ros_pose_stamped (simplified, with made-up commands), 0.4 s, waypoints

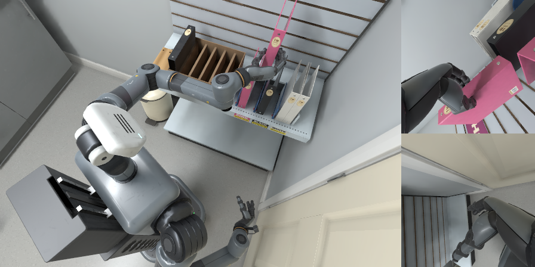R 351 -281 608, 60 78 -17, 38 -47 -80, 96, tips 17 -13 122, 29 106 123, 6 107 125, -18 107 121. L 664 8 1135, 91 40 12, -41 91 6, 30, tips 17 -24 123, 26 -71 125, 6 -70 124, -15 -69 121. Base. Camera 89 -254 1752, 28 30 -91, 73 -68 0
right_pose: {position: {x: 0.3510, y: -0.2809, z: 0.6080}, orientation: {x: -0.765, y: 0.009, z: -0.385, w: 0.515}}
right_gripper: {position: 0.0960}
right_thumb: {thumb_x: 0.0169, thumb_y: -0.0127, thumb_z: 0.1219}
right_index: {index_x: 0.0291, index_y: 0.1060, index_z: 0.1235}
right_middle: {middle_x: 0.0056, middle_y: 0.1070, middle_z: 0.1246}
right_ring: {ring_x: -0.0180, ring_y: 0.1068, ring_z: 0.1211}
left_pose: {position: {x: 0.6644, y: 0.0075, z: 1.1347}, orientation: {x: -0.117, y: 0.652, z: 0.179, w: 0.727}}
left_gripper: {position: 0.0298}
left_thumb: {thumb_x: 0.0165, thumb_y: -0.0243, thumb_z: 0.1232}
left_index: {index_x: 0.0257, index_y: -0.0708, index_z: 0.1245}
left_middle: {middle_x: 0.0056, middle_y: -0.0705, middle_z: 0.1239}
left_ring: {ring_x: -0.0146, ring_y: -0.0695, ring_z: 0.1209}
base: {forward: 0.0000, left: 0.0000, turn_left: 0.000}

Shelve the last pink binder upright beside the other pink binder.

right_pose: {position: {x: 0.3509, y: -0.2808, z: 0.6081}, orientation: {x: -0.765, y: 0.009, z: -0.386, w: 0.515}}
left_pose: {position: {x: 0.6189, y: -0.0108, z: 1.0033}, orientation: {x: -0.112, y: 0.663, z: 0.169, w: 0.721}}
left_gripper: {position: 0.0149}
left_thumb: {thumb_x: 0.0206, thumb_y: -0.0586, thumb_z: 0.1107}
left_index: {index_x: 0.0238, index_y: -0.0496, index_z: 0.1182}
left_middle: {middle_x: 0.0056, middle_y: -0.0616, middle_z: 0.1208}
left_ring: {ring_x: -0.0137, ring_y: -0.0633, ring_z: 0.1192}
